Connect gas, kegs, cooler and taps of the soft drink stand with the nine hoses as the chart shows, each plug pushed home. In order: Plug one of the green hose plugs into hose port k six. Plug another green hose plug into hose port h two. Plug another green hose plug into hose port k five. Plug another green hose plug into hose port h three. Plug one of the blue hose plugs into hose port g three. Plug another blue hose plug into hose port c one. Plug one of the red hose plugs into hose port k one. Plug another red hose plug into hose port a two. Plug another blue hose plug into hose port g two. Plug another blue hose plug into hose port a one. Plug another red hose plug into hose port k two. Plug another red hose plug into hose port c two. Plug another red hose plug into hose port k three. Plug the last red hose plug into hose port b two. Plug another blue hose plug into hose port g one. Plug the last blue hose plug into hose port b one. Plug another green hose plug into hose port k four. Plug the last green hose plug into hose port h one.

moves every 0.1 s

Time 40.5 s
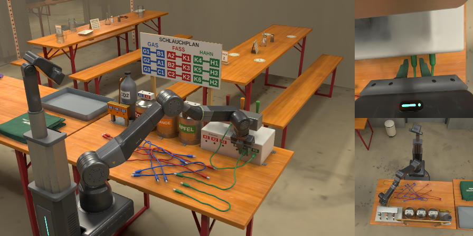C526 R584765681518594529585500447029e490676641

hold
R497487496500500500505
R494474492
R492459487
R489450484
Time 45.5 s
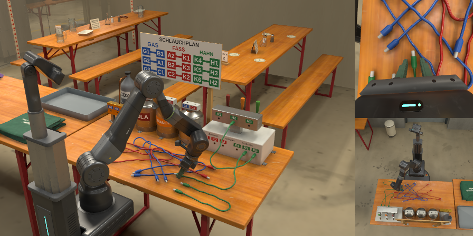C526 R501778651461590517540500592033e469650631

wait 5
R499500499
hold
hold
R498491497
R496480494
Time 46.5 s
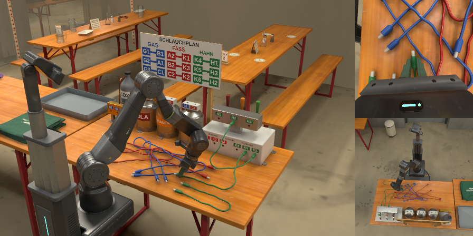C526 R501778651461590517540500592014e468649631

R492468485500501500500
R490461475499503499500
R493455468497509498500
R498452466495517497500
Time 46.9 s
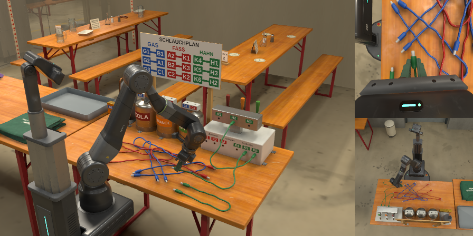C526 R498761642464591518546501589014e457639621

R506451467494522497500
R515453471494524497500
R524457477495525496500
R531461483496527496500
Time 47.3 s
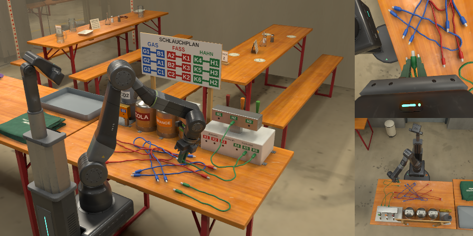C526 R504741629475595521573504568014e443632611

R538465491497528497500
R543471498497528497500
R545478507498527497500
R546483513500527497500
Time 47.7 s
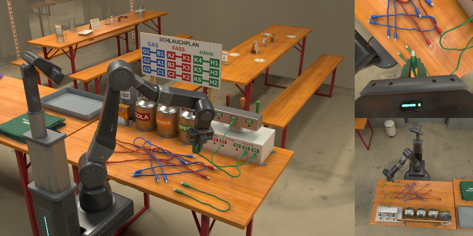C526 R522729628489596525594503533014e445632609

R546487518501528497500
R544491522502528497500
R543494527503527497500
R542497530503526497500
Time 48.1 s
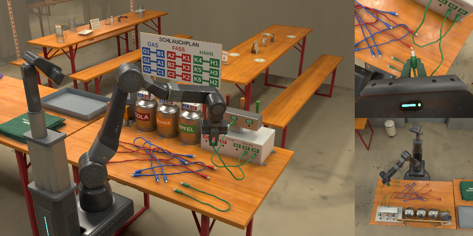C526 R542725636503596529600499493014e453636613

R542500533504525498500
R541502536505525498500
R541504540506523498500
R540505544505519498500
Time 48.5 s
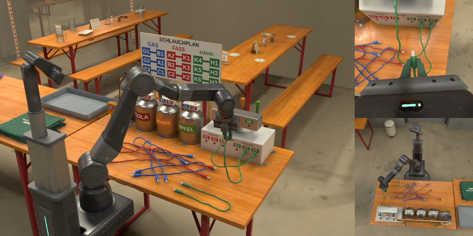C526 R558725649514594531592499461014e463642619

R539507547503512499500
R537508548502505499500
R533509545
R526507540
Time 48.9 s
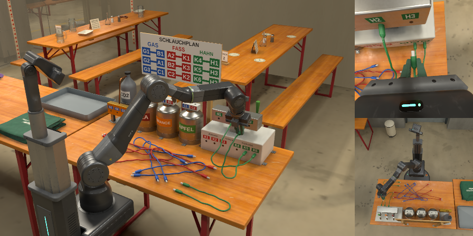C526 R575728668520593532585500448014e476655630

R517505530
R511502520
R505500510
R500499503500500500500
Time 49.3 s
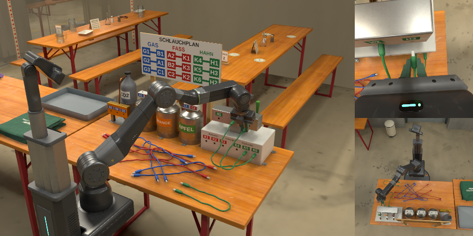C526 R583731680520593532585500448014e482663636

R498498500
hold
R499499500
R500499500
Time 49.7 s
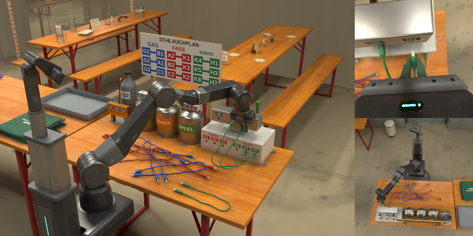C526 R583731680520593532585500448014e482663636

R502499504
R503499508
R504499510
R505498509501500499500
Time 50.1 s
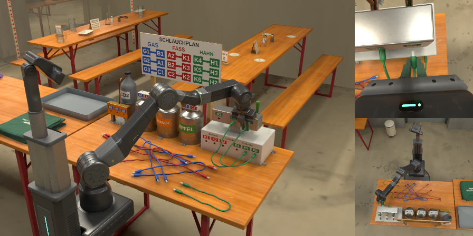C526 R585731683520593532585500448014e484666638

R504499507
R503500506
R502499507501500499500
R502498507
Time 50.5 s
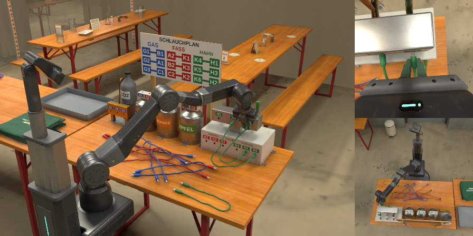C526 R587731686521592533585500448014e485669639

R504499508501500499500
R504499509
R504499509
R505499510
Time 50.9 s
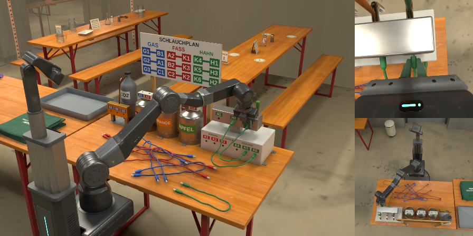C526 R588731688520592533585500448014e487672641

R506499511
R505499510
hold
hold
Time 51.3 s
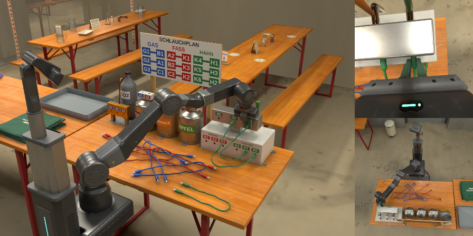C526 R588731689519593532585501448014e488675642

hold
R503499506
R501499502502500498500
R499499500501500499500
R498499498500500499500
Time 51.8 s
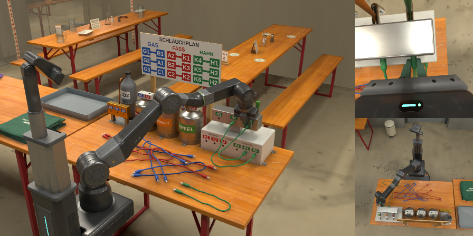C526 R588731689520592533585500448014e488673642

R497499498
R497499498500500500500
hold
hold
R498499498499500500515
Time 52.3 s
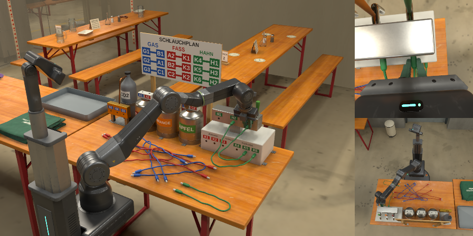C526 R588731689520592533585500448014e487672641

hold
hold
hold
hold
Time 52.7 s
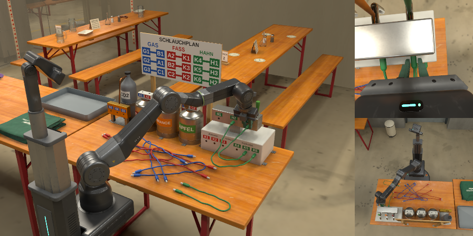C526 R588731688521592533585500447021e487672641

R498498499
hold
hold
hold
R496487495500500500504
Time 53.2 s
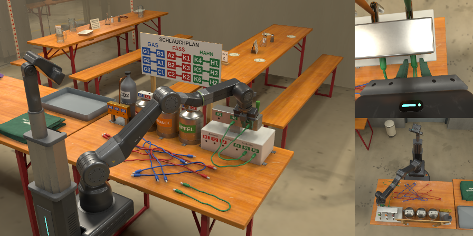C526 R588731688520593532585500447029e487672641

R491477489
R481473479
R470479472
R460484470500503500500
